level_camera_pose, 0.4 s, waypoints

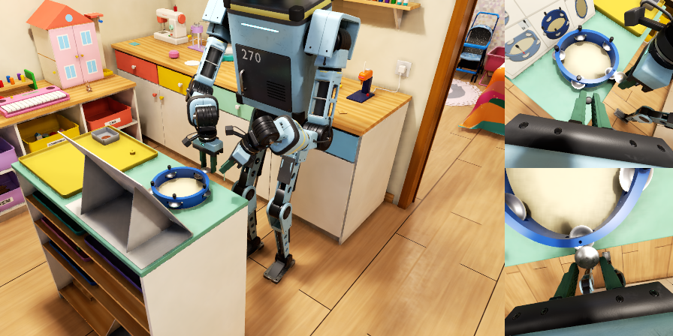R -142 791 1236, 0 100 0, -78 0 63, 39. L -75 710 1105, -63 76 15, 24 1 97, 11. Base. Camera 1608, 1 54 84, 100 -3 0
R464698559500600500422500563039 L481677526437576515524501597011 B500500500

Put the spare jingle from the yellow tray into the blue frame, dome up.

R464698559500600499422501563036 L481677526437576515524501597000
